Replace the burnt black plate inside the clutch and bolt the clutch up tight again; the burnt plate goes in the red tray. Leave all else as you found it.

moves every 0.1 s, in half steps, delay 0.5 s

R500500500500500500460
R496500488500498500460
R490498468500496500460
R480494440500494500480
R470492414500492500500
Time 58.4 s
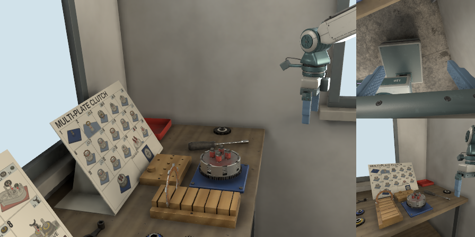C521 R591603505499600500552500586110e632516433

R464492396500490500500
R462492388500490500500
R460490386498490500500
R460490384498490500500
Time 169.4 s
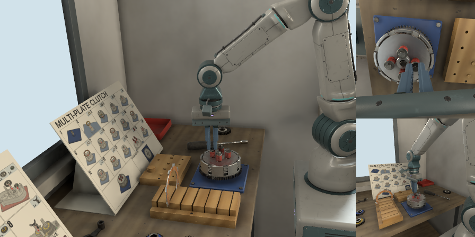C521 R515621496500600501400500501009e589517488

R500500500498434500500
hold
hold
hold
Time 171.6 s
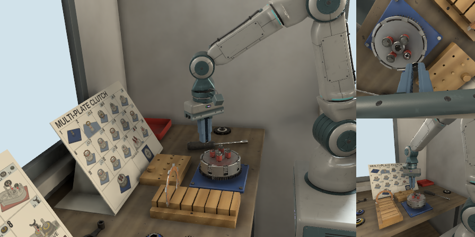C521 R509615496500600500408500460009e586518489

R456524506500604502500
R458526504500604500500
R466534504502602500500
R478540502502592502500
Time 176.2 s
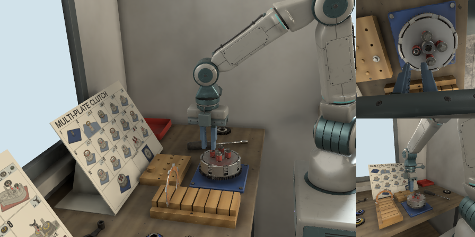C521 R513618490500600500591500458018e590517480

R500500500
hold
R500506500500498500500
R500514500
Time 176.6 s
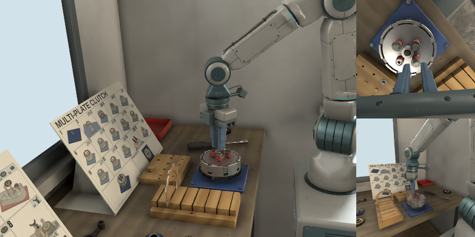C521 R519618488500600500555500416018e596516487

R502518500500498500500
R502516500
R500510500
hold
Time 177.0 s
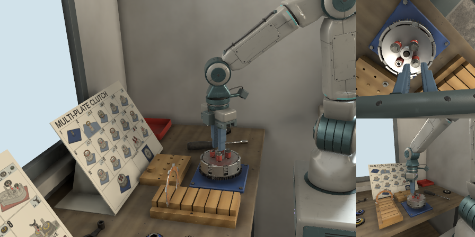C521 R519618488500600500552500415018e596516487

hold
R500500500500500500482
hold
hold
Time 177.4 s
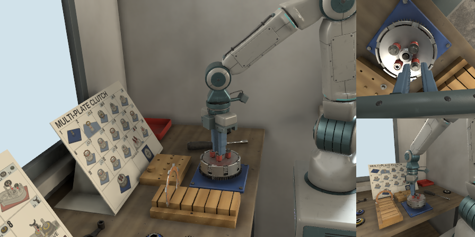C521 R520622488500600500553500415018e594516484

hold
hold
hold
R502500500500452500500
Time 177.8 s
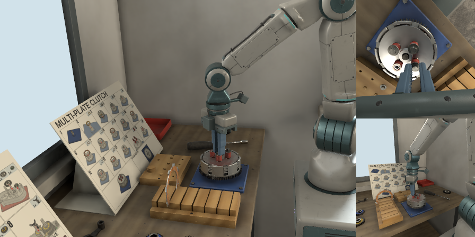C521 R519622489500600500553500415009e593516484

R502500500500402500500
R502500500500384498500
R500500498500382498500
R500500498500380498500
R500500500498382498500
R502500500498382498500
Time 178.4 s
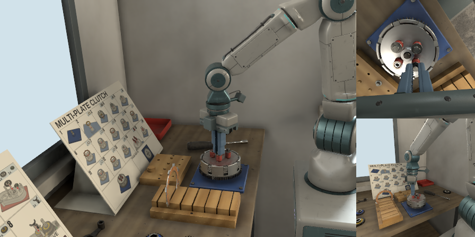C521 R519622489500600500572500430009e594516484

R502500498500382498500
R500500498500382498500
R500500498500384498500
R500500498498384498500
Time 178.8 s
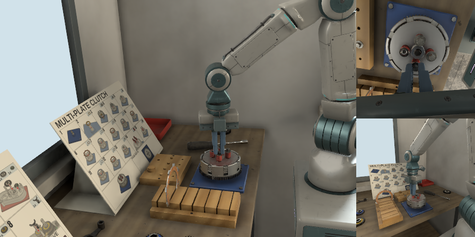C521 R519622489500600500599500511009e594516485

R500500498498382498500
R500500498500382500500
R500500498500382500500
R500500498498382498500
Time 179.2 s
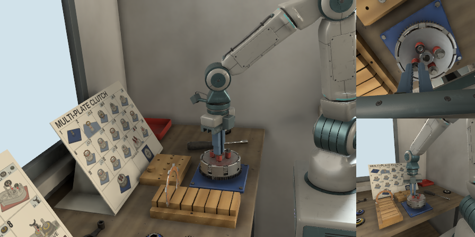C521 R519622489500600500555500583009e593516485

R500500498498382498500
R500500498500384500500
R500500498500384500500
R500500498498382498500
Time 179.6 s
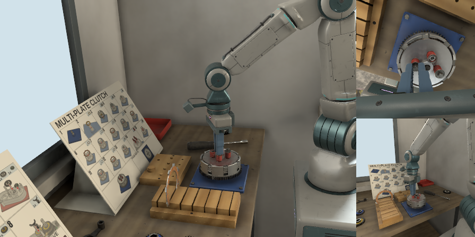C521 R519622489500600500472500596009e593516486

R500500498498382498500e500502494
R502500498500382500500
R502500498500382500500
R502500498498382498500
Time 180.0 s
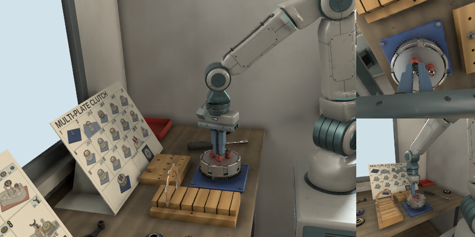C521 R519622489500600501408500540009e594516486

R500500498498390498500
R502500498500432498500
R502502498500476500500
hold
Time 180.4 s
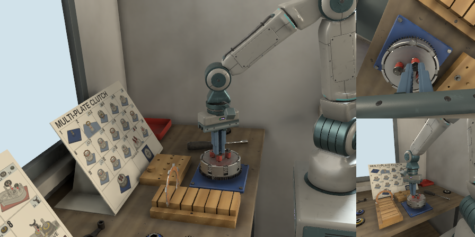C521 R519622489499600501411500455009e594517486

hold
R500500500500500500500
hold
hold
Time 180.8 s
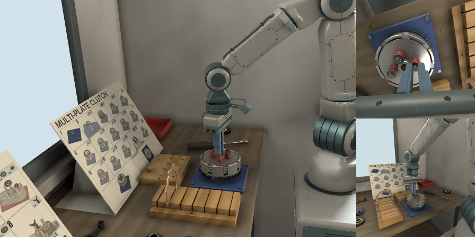C521 R519622489500600501455500411009e594517486

hold
R500500500500500500510
R500500500500500500509
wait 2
R500500500500504500500
R500500500500540500500
R502500498500586500500
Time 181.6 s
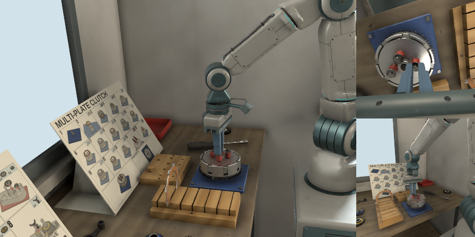C521 R519622489500600500456500410017e594517486

R502500500500610500500
R500500500500616500500
R500500500500618500500
R500500500500618500500
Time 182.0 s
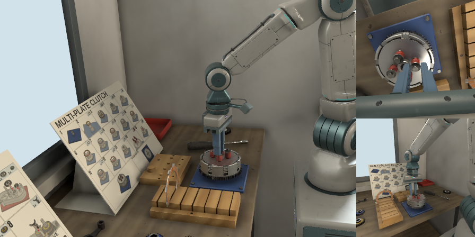C521 R519622489500600500452500413018e594517486

R500500500500616502500
R500500500502616502500
R500500500502616500500
R500500500500618500500
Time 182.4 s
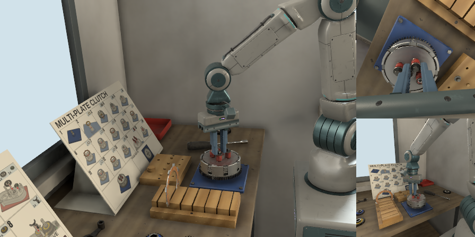C521 R519622488500600500403500475018e594517486

R500500500500618500500
R502500500500616500500
R500500500500616502500
R500500500500618502500
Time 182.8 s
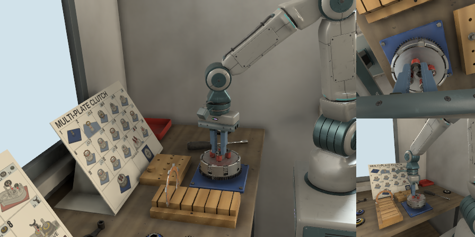C521 R520622488500600500418500558018e594517486

R500500500500618500500
R500500500500616500500
R500500500500616500500
R500500500500616502500
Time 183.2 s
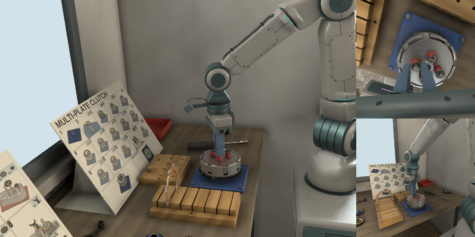C521 R520622488500600500492500600018e594517486

R500500500500618502500
R500500500500618500500e500500492
R500500500500616500500
R500500498502616500500
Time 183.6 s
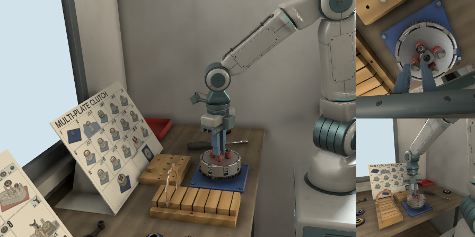C521 R519622488500600500571500570018e594517486

R500498502502618500500
R500498502500614502500
R500500500500578502500
R502500500500532500482
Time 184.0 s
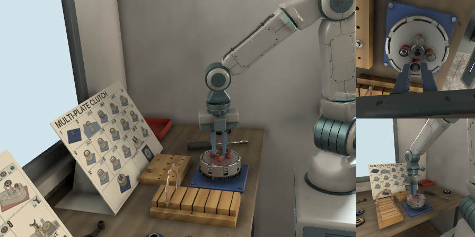C521 R519622488500600500600500491018e594517486

R500500500
hold
hold
R500500498500496500500
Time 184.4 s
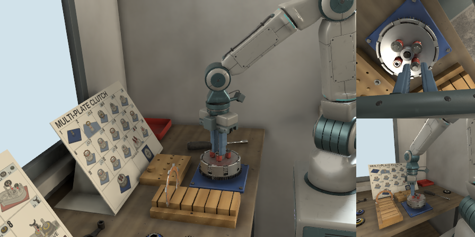C521 R519622488500600500560500420018e594517485

R500500498500460500500
R500500498500414500500
R500500498500388500500
R500500498498382498500
